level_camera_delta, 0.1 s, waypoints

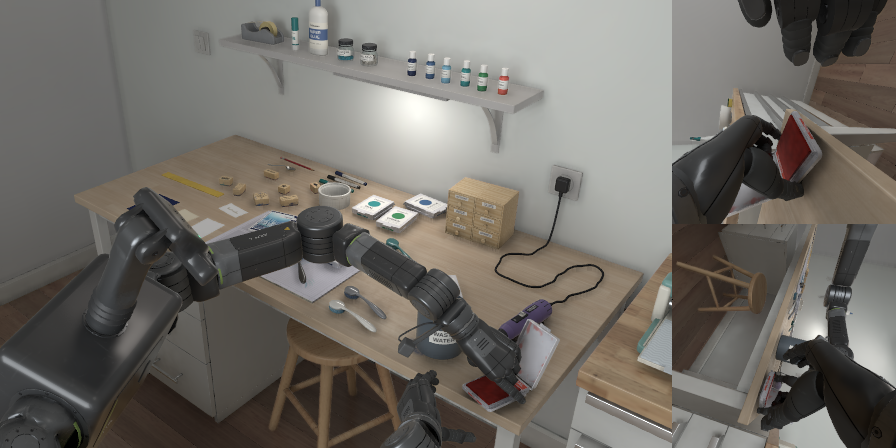R 182 817 830, 73 48 49, -53 -6 85, 92, tips 15 -6 125, 21 100 126, 4 101 125, -13 101 122, -28 100 104. L 306 850 943, 47 84 28, -52 0 86, 49, tips 15 -4 126, 16 -90 127, 6 -45 63, -10 -43 56, -22 -41 51. Camera 864, 0 48 88, 100 0 0

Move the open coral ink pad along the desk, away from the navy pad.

R501501499500499500501t500500500i500500500m500501500r500500500l499501500 L500494500500500500501t500500500i500499501m500500500r500501500l500500500
